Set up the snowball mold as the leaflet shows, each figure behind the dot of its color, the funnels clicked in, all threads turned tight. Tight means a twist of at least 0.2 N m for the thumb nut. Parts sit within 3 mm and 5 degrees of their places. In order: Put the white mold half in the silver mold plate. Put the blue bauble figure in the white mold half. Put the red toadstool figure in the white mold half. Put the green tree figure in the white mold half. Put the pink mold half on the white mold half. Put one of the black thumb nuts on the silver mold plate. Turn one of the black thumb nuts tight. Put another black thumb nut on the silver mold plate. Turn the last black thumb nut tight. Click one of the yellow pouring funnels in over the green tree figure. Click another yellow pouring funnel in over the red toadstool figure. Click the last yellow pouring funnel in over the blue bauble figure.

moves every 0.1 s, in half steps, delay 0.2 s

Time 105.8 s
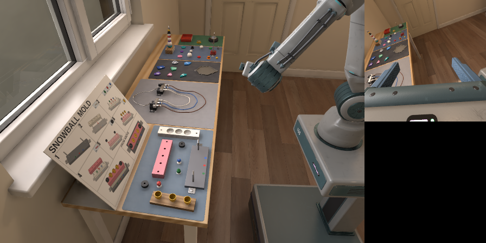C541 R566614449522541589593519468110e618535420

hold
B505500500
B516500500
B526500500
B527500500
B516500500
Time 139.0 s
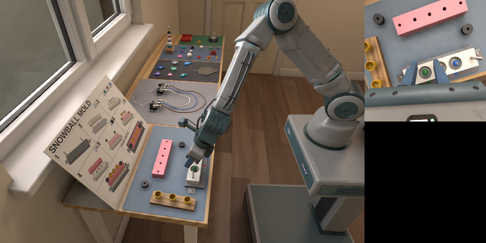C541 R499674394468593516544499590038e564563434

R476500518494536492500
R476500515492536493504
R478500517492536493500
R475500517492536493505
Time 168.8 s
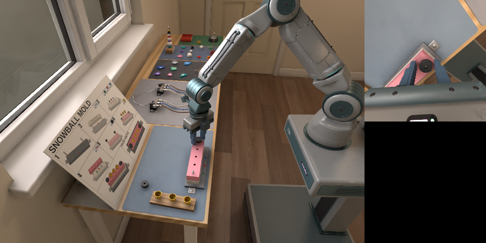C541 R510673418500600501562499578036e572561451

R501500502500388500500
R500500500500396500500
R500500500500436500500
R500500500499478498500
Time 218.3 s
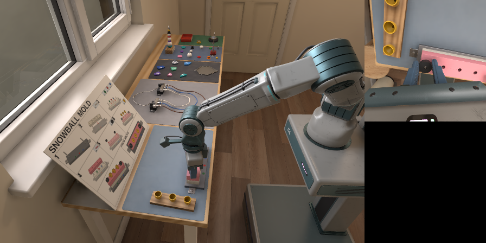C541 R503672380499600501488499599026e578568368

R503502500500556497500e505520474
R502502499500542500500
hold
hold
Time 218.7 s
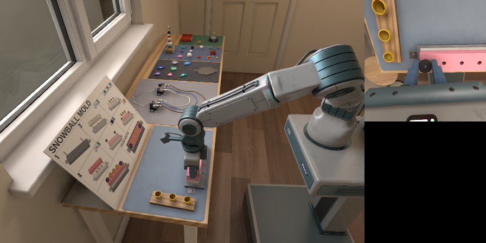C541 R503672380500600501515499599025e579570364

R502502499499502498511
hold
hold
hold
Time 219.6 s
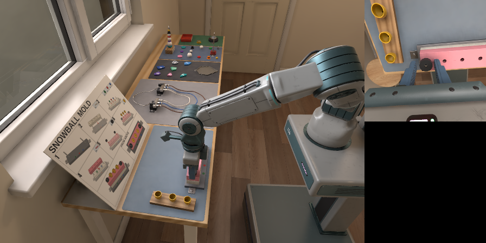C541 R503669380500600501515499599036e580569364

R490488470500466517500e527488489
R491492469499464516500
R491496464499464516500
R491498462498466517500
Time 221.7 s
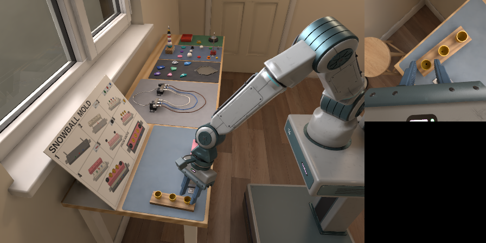C541 R498677358470591472431499572036e577560379

R498522501498500501500
R500520500
R498512501
hold
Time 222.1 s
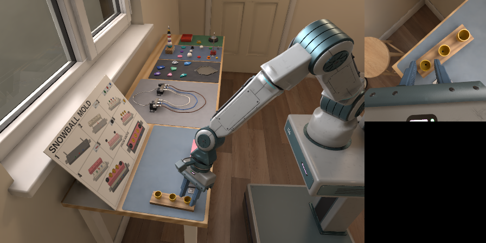C541 R498681358469591471431500572036e574562380

hold
hold
R501500502500500500474
hold
hold
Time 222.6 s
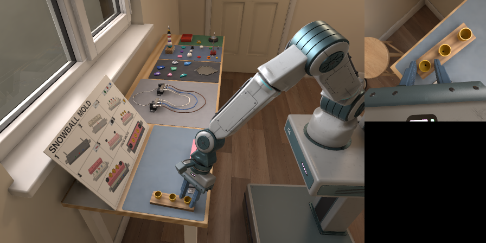C541 R498682358469591471430500572036e574562380

hold
R500490500
R500476500
R501458502
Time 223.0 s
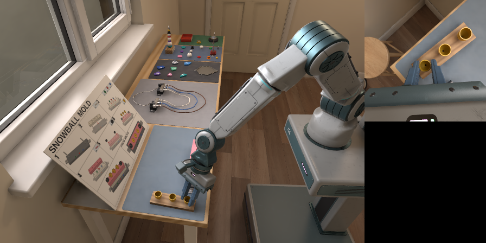C541 R498682358469591471430500572023e574562380

R501442504
R505434519500502500500
R509432538
R512444562
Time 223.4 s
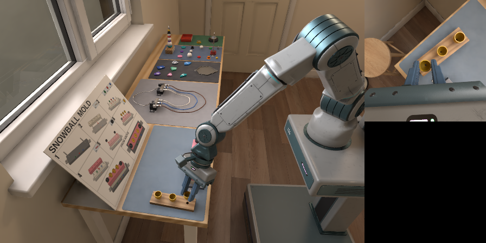C541 R498672359469591471431499572023e581556381

R516464578
R518486587500502500500
R519500588
R516510578e496492531
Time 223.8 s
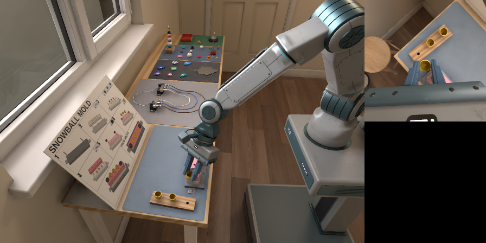C541 R501662373469590471431499573023e585549390

R512520562
R508528537
R503526518
R501518504502502499500
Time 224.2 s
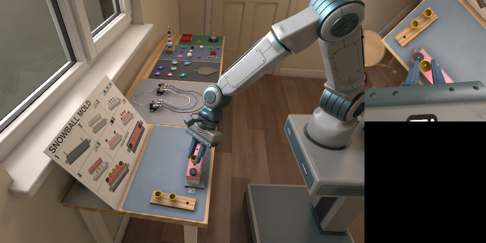C541 R504664388468590471432500573023e583549396

R500508500
R500502500500500500500
hold
hold
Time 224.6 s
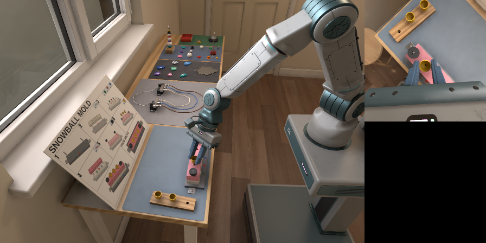C541 R504668389469591472432500574023e582550396

R500502500
R501504502
R501506502
R501506502
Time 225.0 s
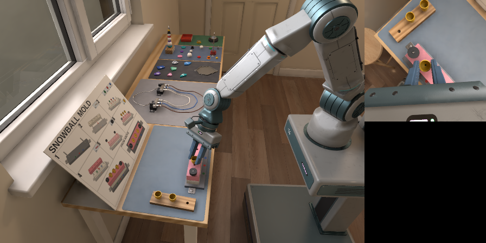C541 R505668390469591472432500573023e581550396

R500508500
R500512500
R500516500
R501516502
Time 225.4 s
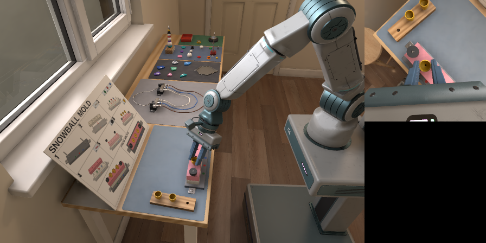C541 R505670390469591472432500573023e580550396

R501516502
R500518500
R500518500
R500514500
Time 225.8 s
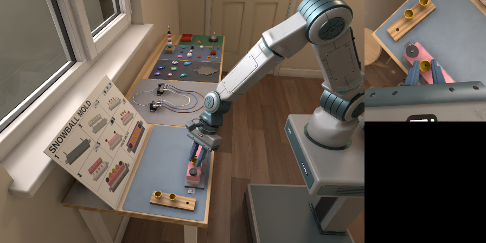C541 R505671390468590471432500573023e579551396

R500504500
R500494500
R500490500
hold
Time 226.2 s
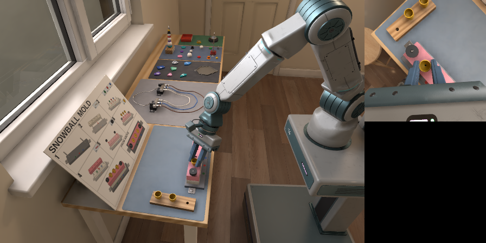C541 R505671390469591472432500573023e579551396

hold
R500490500498500501510
R500490500498500501508
hold
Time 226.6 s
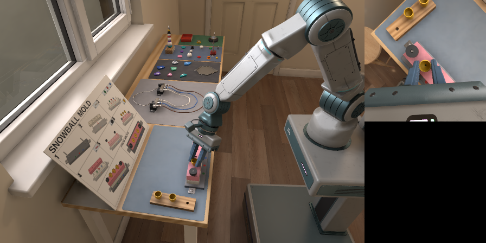C541 R504670390469591471432500573033e580551396

hold
R501500502
R501484502
R496468495
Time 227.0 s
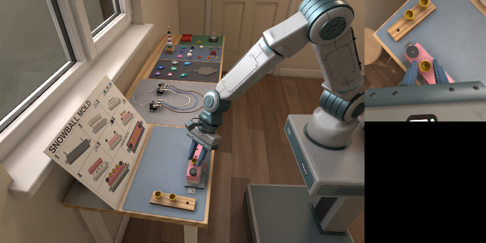C541 R505670390469591471432500573031e580550396

R483462470
R465466444500502500504
R450482420
R442496411
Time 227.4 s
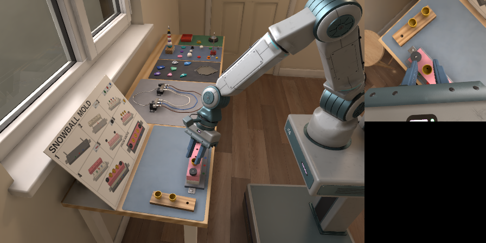C541 R501663384469591471433500574035e583549393

R441516409498502501500
R446534418
R462552443
R479562469
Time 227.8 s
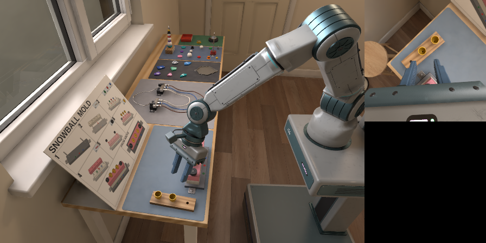C541 R489665365468590472433500575035e577559381

R492550489498502501500
R497530500
R501514502
hold
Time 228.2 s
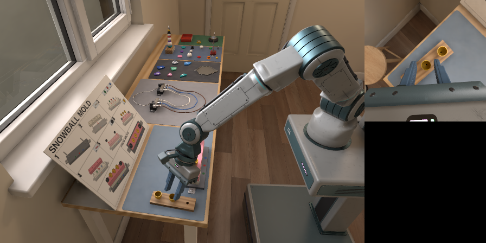C541 R486676361468590471434500575035e571565379

hold
hold
R500510503
R500520503
R498526501502500499500
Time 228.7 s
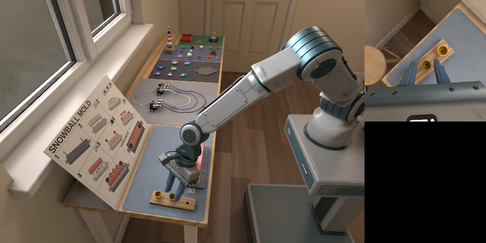C541 R486676361467590471434500575035e571566379

R500524500
R502516499
hold
hold
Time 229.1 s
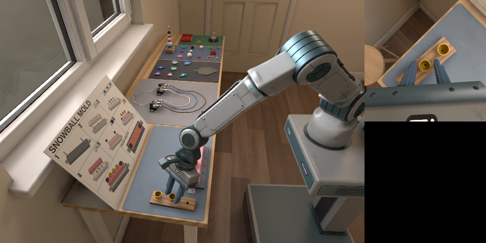C541 R486682361468591472434500575035e569568379

R500498500500500500475
hold
hold
R500500500
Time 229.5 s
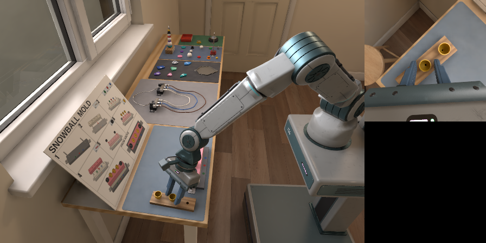C541 R486682361468590472434500575023e569568379

R500498500
R500484500
R500466500
R502444503e528474494
R506430511e538466497
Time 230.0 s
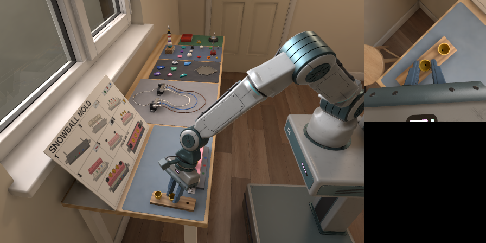C541 R485679361468590472434500575023e570566379

R515420526500502500500
R525422546
R534438565500502500500
R542462579500502500500
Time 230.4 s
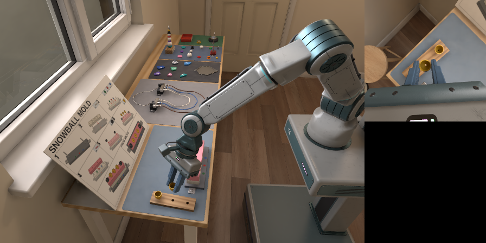C541 R488664365467590472435500576023e579557381

R547484588502502499500
R548498589502502499500
R548510589
R544520585500504500500
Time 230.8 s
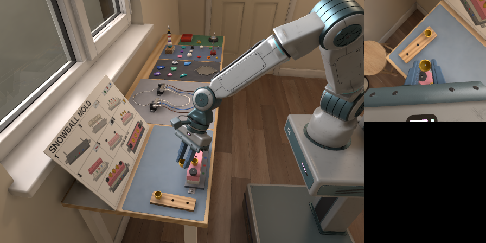C541 R497657382467590473436499577023e586548392

R534536565
R522546539
R509542518500500497500
R503528508
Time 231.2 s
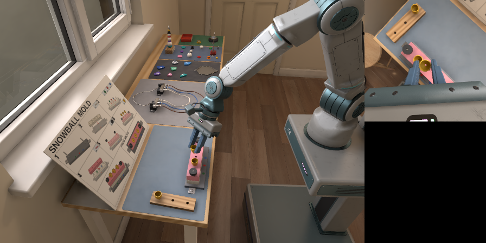C541 R506663398466590473437500578023e584547400

R501514502
R500504500
hold
hold
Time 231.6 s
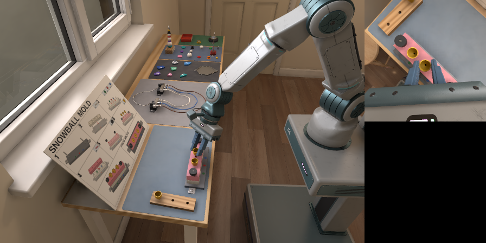C541 R507668399467591473437500578023e582548400

R500504500
R500508500
R500510500
R500512500
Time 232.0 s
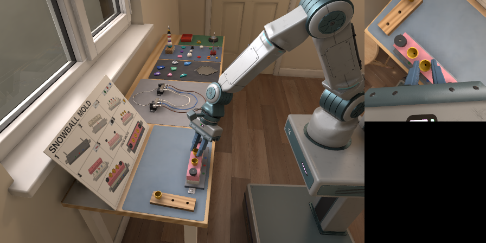C541 R506669399467591473437500578023e581549400

R500514500
R500516500
R501516502
R501518502500500500500
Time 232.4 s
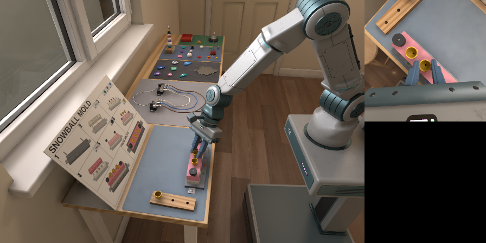C541 R506671399466590473437500578023e580549401

R500518500
R500514500
R500504500
R500494500
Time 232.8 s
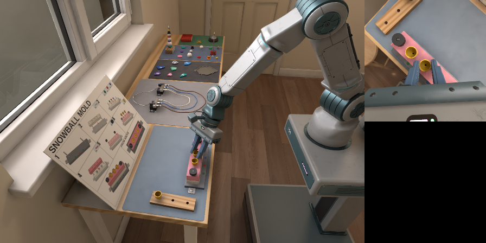C541 R506671399466590473437500578023e579550401

R500492500
hold
hold
R500492500500500500510
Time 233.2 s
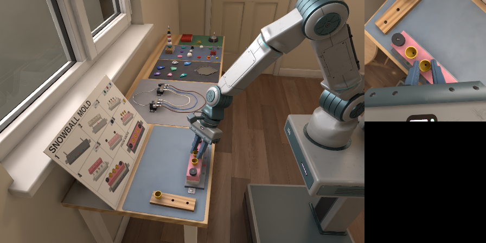C541 R506671399467591473437500578023e580550401

R501492502500500500508
R501492502
hold
R500492500
R500474500
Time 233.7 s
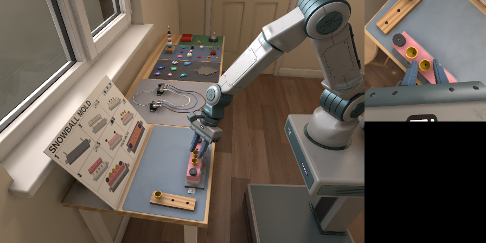C541 R506670399467591473437500578031e580549401

R490464487
R473466468500498500500e511500474
R454476449500496500503e496512465
R443486438500496500500e483524460
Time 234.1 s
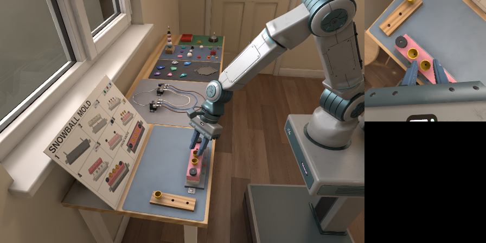C541 R504664396467590473437500578031e583548398

R438494432498496501500e474532459
R436498428500496503500
R436502428500496503500
R437506430498494501500
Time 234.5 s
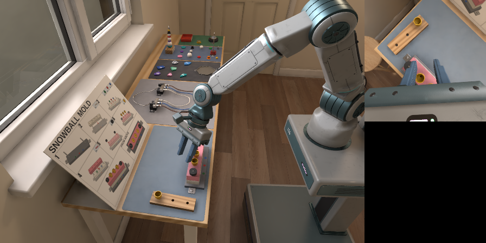C541 R492662384468590472435500576034e578554389

R439516433
R443532438498496501500
R455546451500496503500
R471554472500496503500
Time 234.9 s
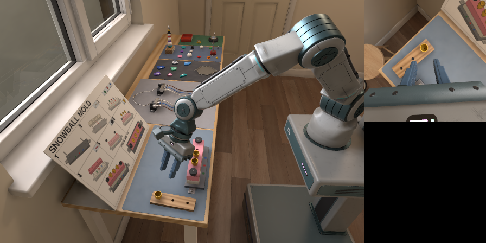C541 R479664369468590471432500574034e570565382

R487546490
R496534498
R500520500500500500500
hold
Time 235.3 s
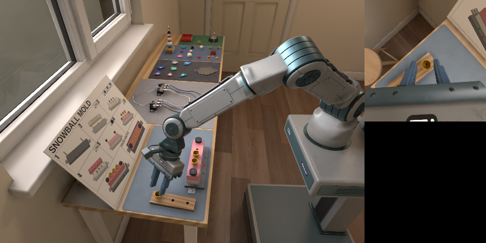C541 R473675363468590470430499572034e565572380

hold
hold
hold
R501510502
